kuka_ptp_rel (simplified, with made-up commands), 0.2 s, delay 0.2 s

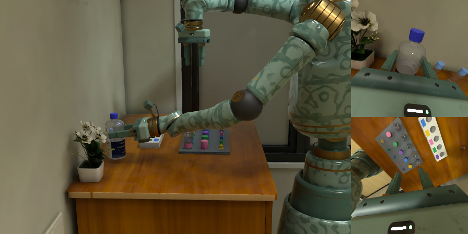R joints 109 17 -96 86 -113 106 136, 503 -43 301, 0 0 -100, 98 -19 0, 46. L joints 46 21 -56 60 -40 -48 -61, 714 252 103, 97 18 -14, 19 -98 0, 59. Torso joints 312. Base. Camera 143 1578 520, 25 -93 -25, -97 -26 -2

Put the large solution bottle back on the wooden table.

R: PTP_REL {A1 -0.02, A2 -0.07, A3 -0.02, A4 -0.13, A5 0.01, A6 0.01, A7 -0.07}
L: PTP_REL {A1 0.18, A2 -0.46, A3 -0.24, A4 -1.35, A5 -1.08, A6 0.37, A7 1.20}
L: GRIP(53.4)
